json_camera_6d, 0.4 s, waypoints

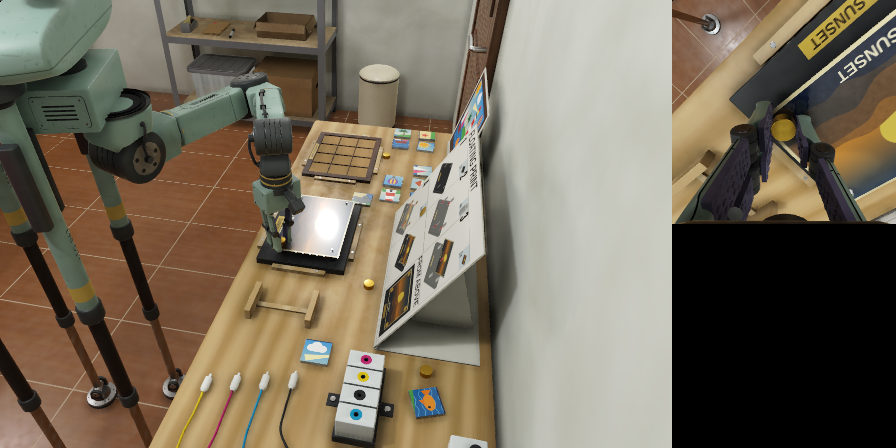R -120 29 1090, -1 78 62, 80 -37 48, 20. Base. Camera 757, 1 -78 -62
{"arm": {"position": [-0.120, 0.029, 1.090], "rotation": [-0.606, -0.499, 0.619, 0.795, -0.371, 0.480], "gripper": 0.020}, "base": [0.000, 0.000, 0.000]}

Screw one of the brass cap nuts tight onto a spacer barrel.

{"arm": {"position": [-0.120, 0.029, 1.090], "rotation": [-0.505, -0.540, 0.673, 0.863, -0.307, 0.401], "gripper": 0.010}, "base": [0.000, 0.000, 0.000]}
